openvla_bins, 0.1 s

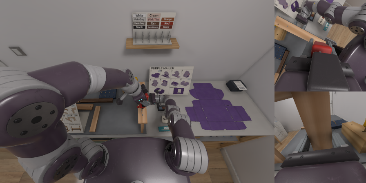R 39 68 947, -100 2 0, -1 -80 60, 70. L 43 45 567, 43 42 80, 32 76 -57, 46. Base. Head -1 53. Camera 921, 0 -60 -80

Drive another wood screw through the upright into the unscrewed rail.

128 128 128 128 128 128 161 128 129 129 128 129 127 98 128 128 128 128 128
